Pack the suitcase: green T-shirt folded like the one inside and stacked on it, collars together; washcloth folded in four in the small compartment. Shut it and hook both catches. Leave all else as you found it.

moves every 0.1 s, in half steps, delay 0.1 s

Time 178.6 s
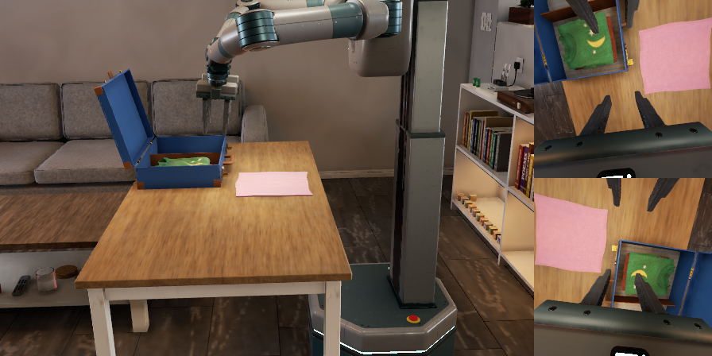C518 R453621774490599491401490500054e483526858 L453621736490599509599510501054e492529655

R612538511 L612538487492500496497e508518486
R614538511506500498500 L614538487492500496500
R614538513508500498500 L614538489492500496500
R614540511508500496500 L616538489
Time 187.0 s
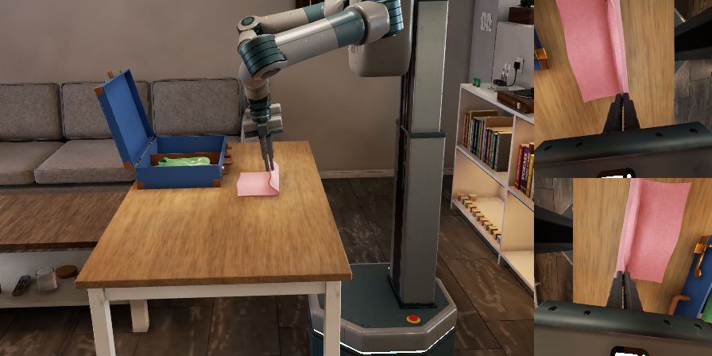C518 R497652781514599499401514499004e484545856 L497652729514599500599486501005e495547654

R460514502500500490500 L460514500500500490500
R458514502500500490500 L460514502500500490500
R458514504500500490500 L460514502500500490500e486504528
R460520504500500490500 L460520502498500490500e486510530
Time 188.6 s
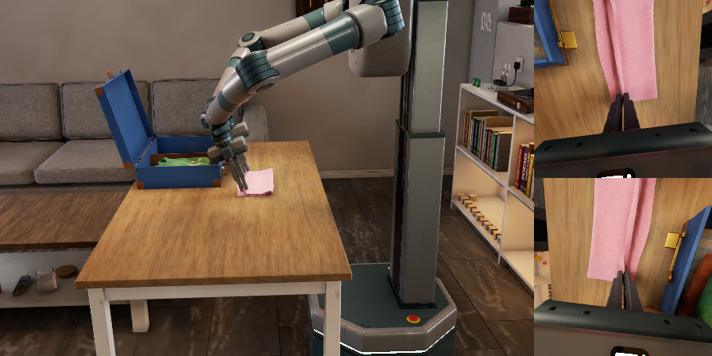C518 R475669781535594500406535499004e485560846 L475669730535594500594465501004e491559669

hold
R502498502
hold
R502498500500500500510 L500498500500500500510
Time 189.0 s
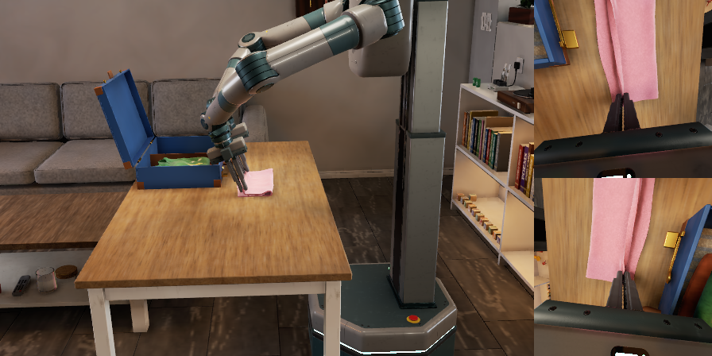C518 R475670781534594500406534499004e485560845 L475670730534594500594466501004e491559670

R498498500500500500508 L498498500500500500507
R494498500500500500517 L494496500500500500509
R492498500 L492496500
R490496500500500500524 L490496500500500500523
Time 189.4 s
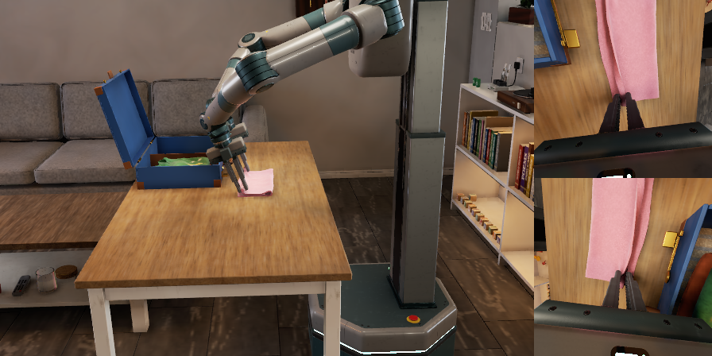C518 R474670781534594500406534499024e485560845 L474669729534594500594466501024e491559670

R490496500 L490498502
R490494500 L490494502
R490482502 L490482502
R492468502 L488466500
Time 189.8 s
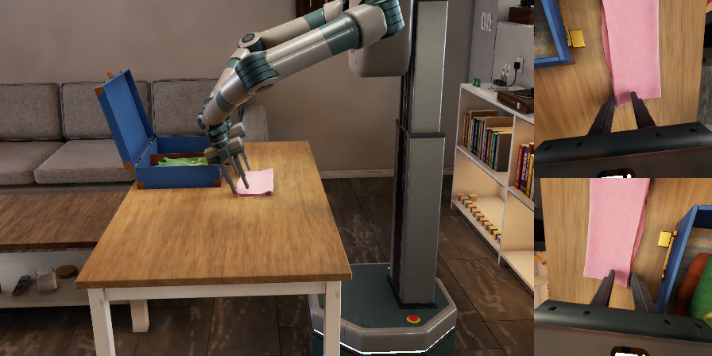C518 R472669781535594500406535499036e485561844 L472669729535594500594465501036e491560671

R492454502e490470502 L488454500e492472498
R494448500500500500504 L488448500500500500504e492468496
R494446500 L490446500e492466496
R494450500 L490450500
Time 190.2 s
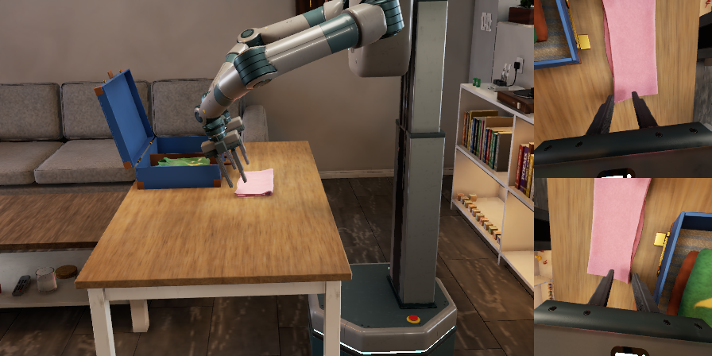C518 R471663781534594500406534499040e484556845 L470663729534594500594466501040e490556670

R496462502 L494462500
L498478500
hold
hold
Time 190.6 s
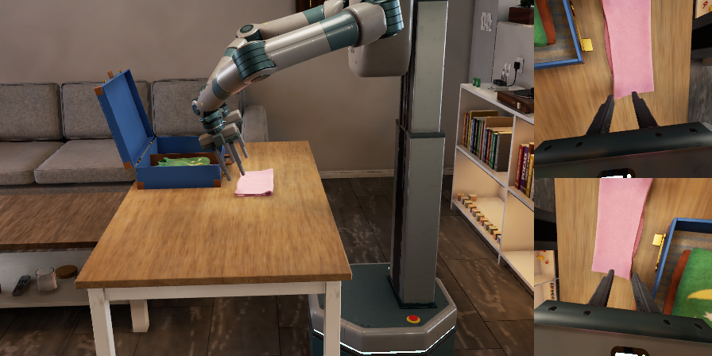C518 R470657781534594500406534499040e483552847 L469657729535594500594465501040e489552669

hold
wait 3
R508494490504510506500 L510490480500500508503
R512488478508522510503 L518482460500500516504
R516482468510530514500 L526474442500500522500
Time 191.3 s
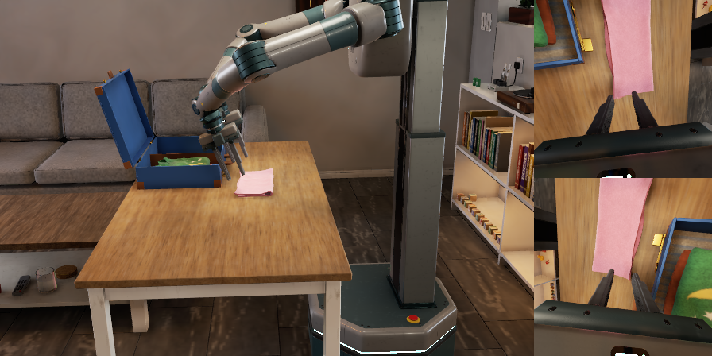C518 R470657781534594500406534500040e483552847 L469657729534594500594466501043e489551668

R518480464512534516500 L530472436500500526500
R518480464512536516500 L530472434500500526500
R518482466512536516500 L528472434500500526504e541460418
R518482466510536516500 L528470434500500524500
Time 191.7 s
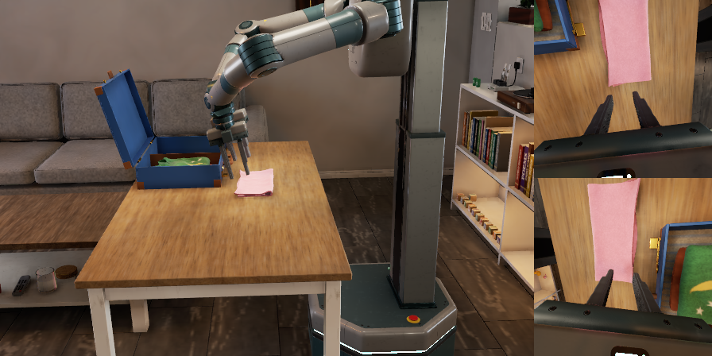C518 R472654776526596500405526519043e482548845 L473653719521598500598479501044e494545654

R516480468512536516503e490472470 L528470434500500524500
R518480468512538516500e490472466 L530470434500500524500
R518482464512538514500e490474458 L530470436500500524503
R516490458510538514500 L528476442500500522500
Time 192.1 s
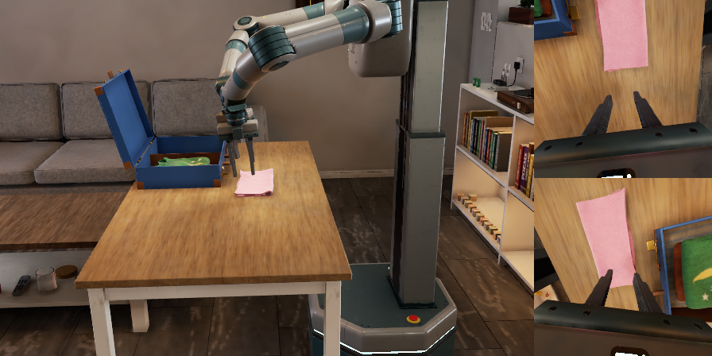C518 R475652771518598502409516539046e481544841 L477649709507600500600493501048e502539641

R514498450508540512500 L524482452500500518500
R512504442506542510500 L522488458500500516500
R510508440506542510500 L520492460500500514503
R510510438506544510500 L520492460500500514500
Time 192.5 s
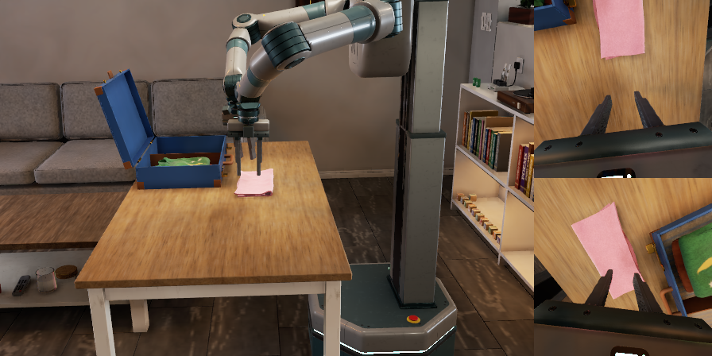C518 R477651763512599504419507558046e479542834 L480646700496600500600504501051e511537631

R512510438506542510500 L520492460498500512500
R512510438506544512500 L522492462498500512500
R512510438506542512500 L522490462498500514503
R512510438506542510500e508514430 L520490462500500514500
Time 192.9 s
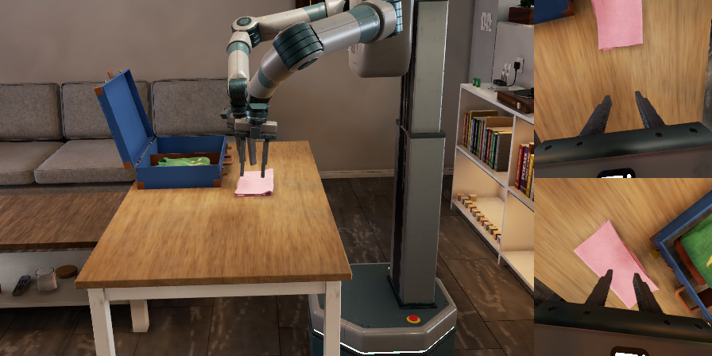C518 R478653753508600506435501576046e480544824 L483645693489599500599511501054e518537624

R510508438504542510500e508510428 L520490462500500514500
R512508440504544510500 L520492462500500514500
R512510440506544512500 L520492460500500514503
R512510440506544512500 L520492460500500514500e554498468
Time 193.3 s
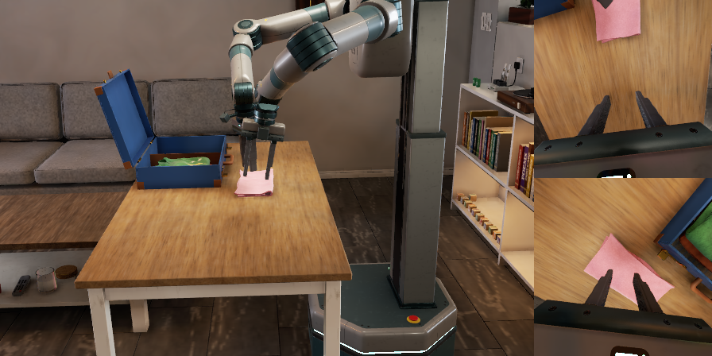C518 R480655743504600508454495589046e481546812 L486644687481598500598519501057e527537618

R512510440506542510500 L522490462500500514500e554492468
R510516448504536508500 L522492468500500512500e550496472
R508524458502532506500 L522494474500500512500
R506532466500528504500 L524498478500500510500
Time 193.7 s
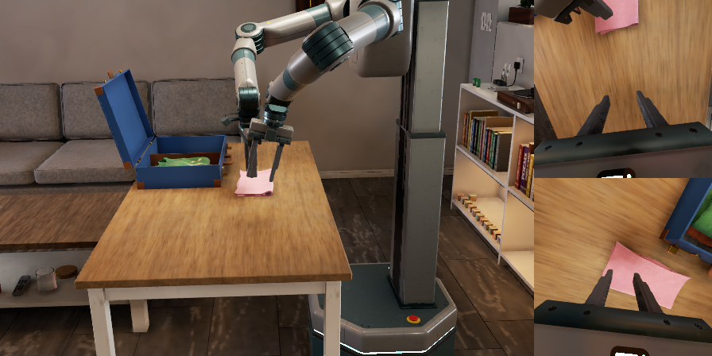C518 R481657733500599511477490597046e484549801 L489643681474597500597526501060e536537613

R504534470498526504500 L524498480498500510500
R504534472498524504500 L522498482500500510500
R504532474500524504500e522544472 L522498482500500510500
R504524480 L516498488500500508500
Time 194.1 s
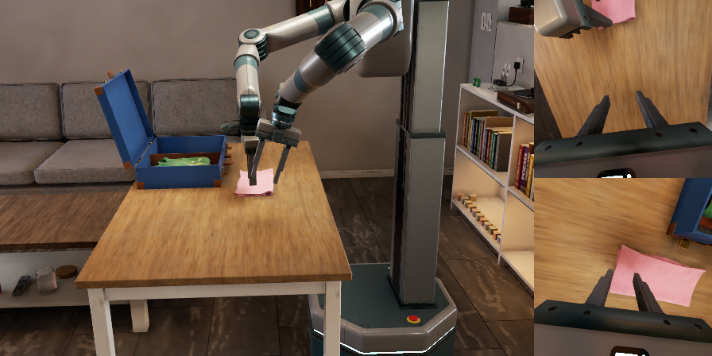C518 R482662728500599511492489599046e487554796 L492643677469595500595531501060e543537609

R504514488500510502500
L504498498
hold
R502498502
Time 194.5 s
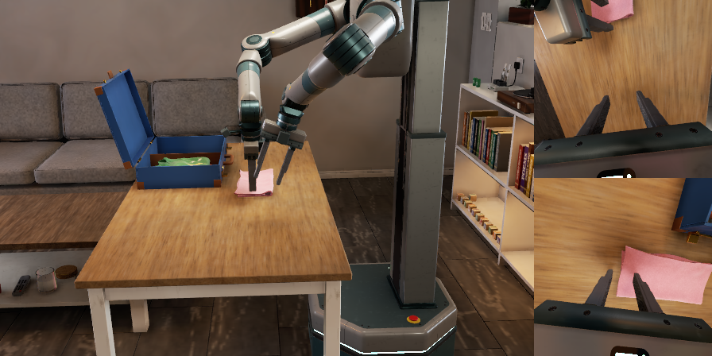C518 R482665725500599511499489599046e489558793 L494643675466594500594534501060e546538608

hold
R502498502
R502506502
R502516504498500500500
R502524504
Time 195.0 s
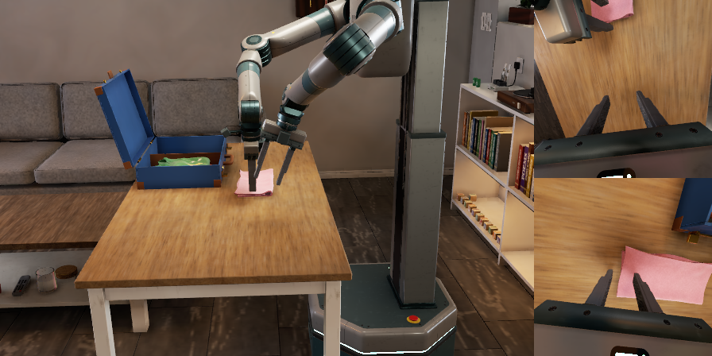C518 R482666725500599511499489599046e489559793 L494643675466594500594534501060e547538608

R502528504
R502526502
R502522502
R502520502
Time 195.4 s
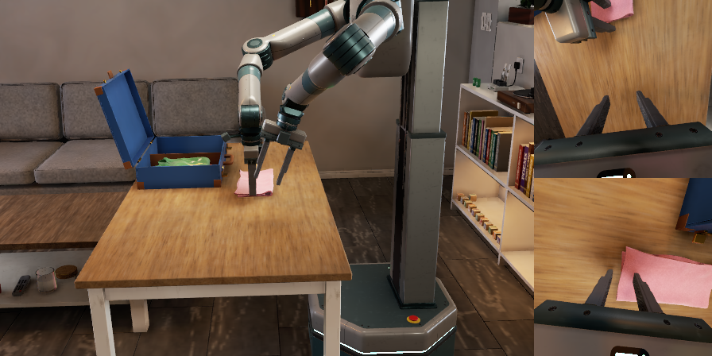C518 R482670726500599510499490599046e490562793 L494643675466594500594534501060e547538608

R502518502e510522498
Re510522498
hold
hold
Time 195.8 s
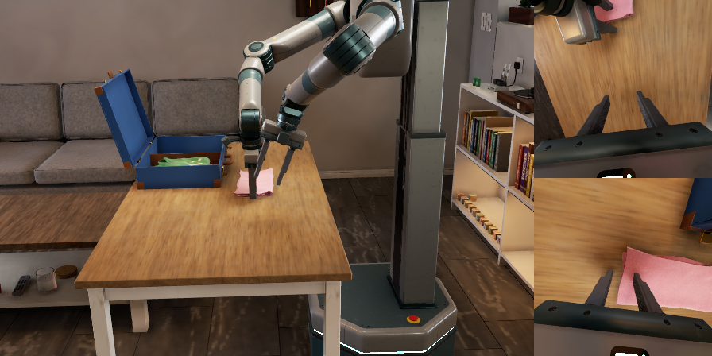C518 R482673726500599510499490599046e491565793 L494643675466594500594534501060e547538608

hold
R502502502
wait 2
R502502506
R502502510498500500492
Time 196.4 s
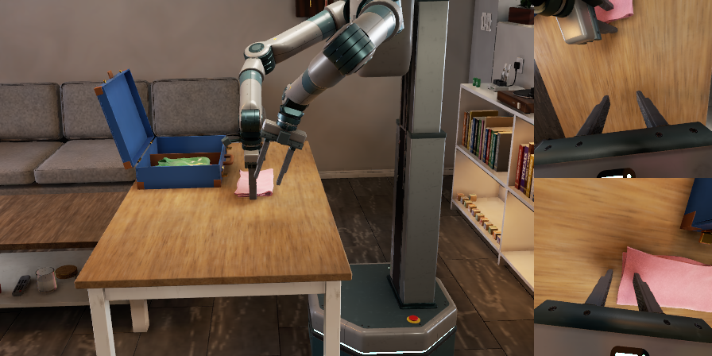C518 R482673726500599511499489599046e491565793 L494643675466594500594534501060e546538608

R502502514
R502502516500500500485
R502502514
R502504512500500500492
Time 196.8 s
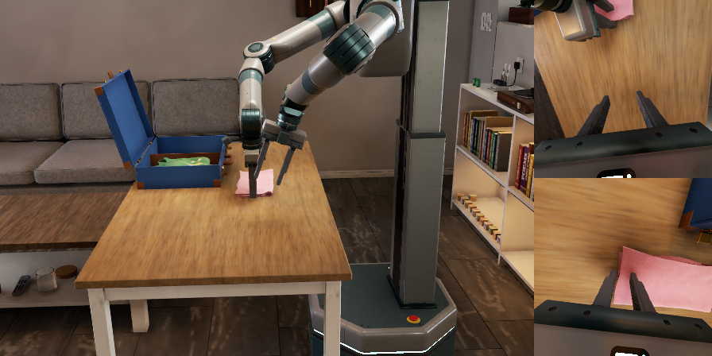C518 R482673727500599510499490599031e491565794 L494643675466594500594534501060e546538608

R500504512
R502504512500500500493
R502504514
R502504512498500500492
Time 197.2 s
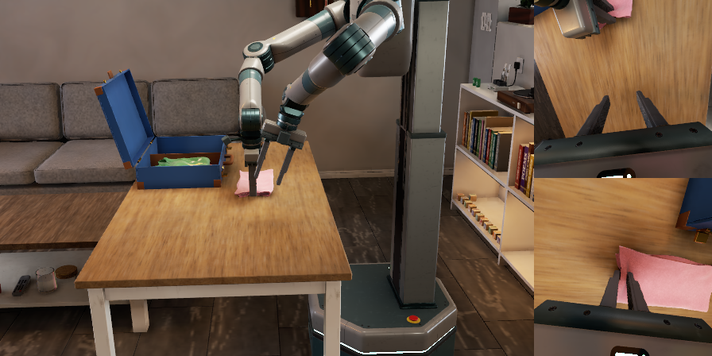C518 R482673728500599511499489599016e490565796 L494643675466594500594534501060e546538608

R502504512
R502506512498500500494
R502504512500500500494
hold
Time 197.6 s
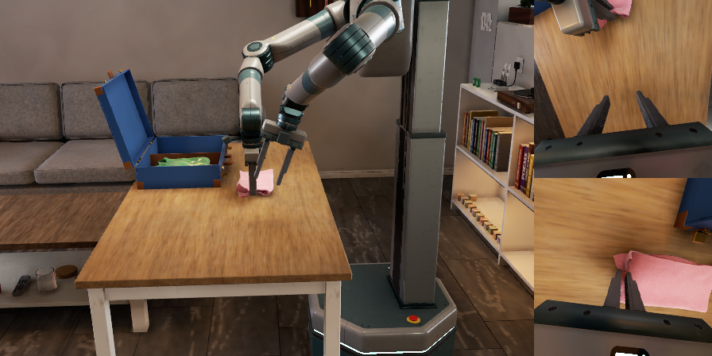C518 R482673729499600510499490600009e490565797 L494643675466594500594534501060e546538608

hold
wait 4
R502490514498502500500
R502474520
R502460526494500500500
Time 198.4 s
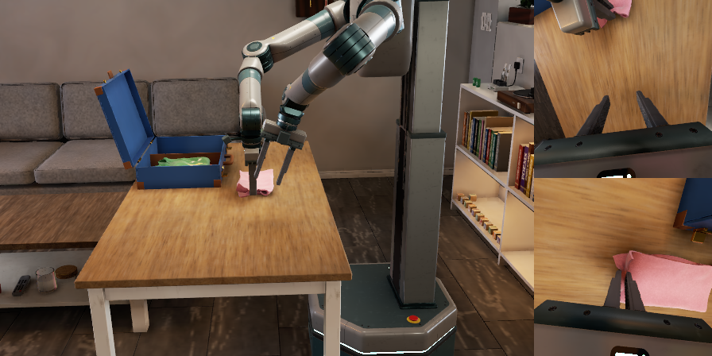C518 R482672730499600510499490600009e489564798 L494643675466594500594534501060e546538608

R502452526494500500500
R502450532492500500500e476464548
R504454534492500498500e478464550
R504456538492500498500
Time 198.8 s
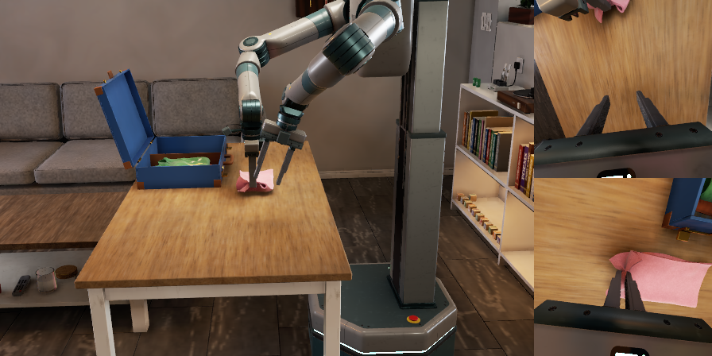C518 R482666734499600506499494600009e486560805 L494643675466594500594534501060e546538608

R504460540492500498500
R502458540492500500500
R502460542492500500500
R504464544490500500500
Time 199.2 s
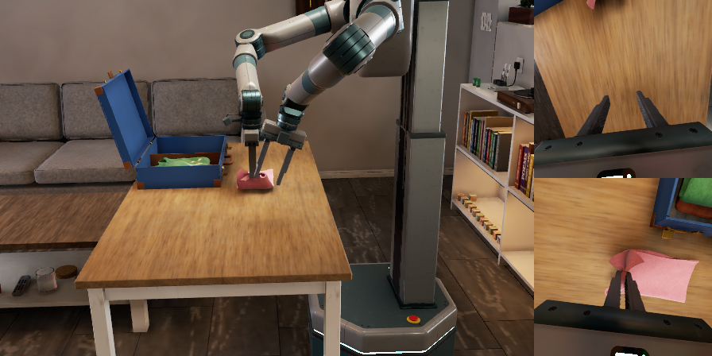C518 R482660739500600502499498600009e483555815 L494643675466594500594534501060e547538608

R504468548486500498500
R504472550484500498500
R504472552484500500500
R504472554484500500500
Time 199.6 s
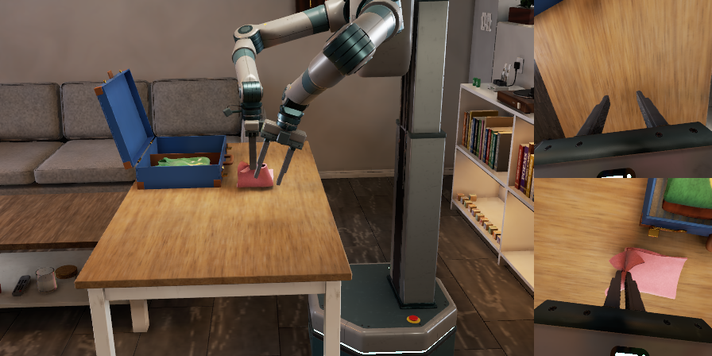C518 R483655747500600495499505600009e481551827 L494643675466594500594534501060e547538608

R504474552484500500500e505488590
R504484550484500500500e507490582
R504496546484500500500
R504506546484500500500
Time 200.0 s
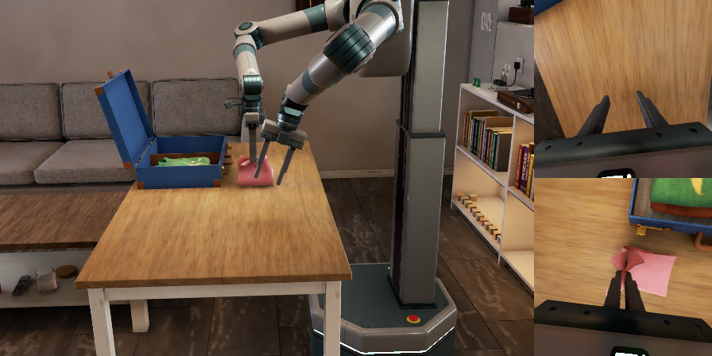C518 R483651754500599487499513599009e482549841 L494643675466594500594534501060e547538608

R504510544486500498500
R502512544486500498500
R502512542486500500500
R502512544486500500500
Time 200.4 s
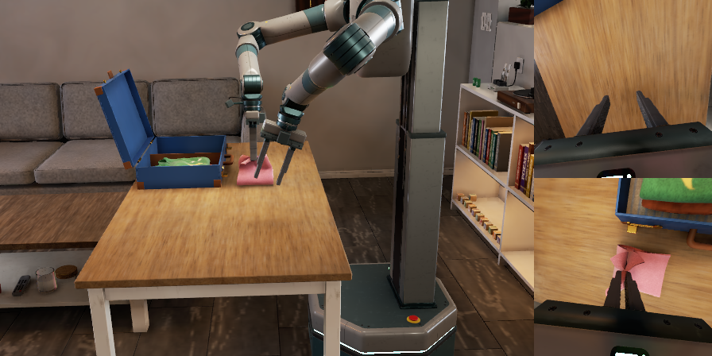C518 R483652761500598479499521598009e484551853 L494643675466594500594534501060e547538607

R504512542484500500500
R504518542484500500500
R504522540484500500500
R502528540486500500500
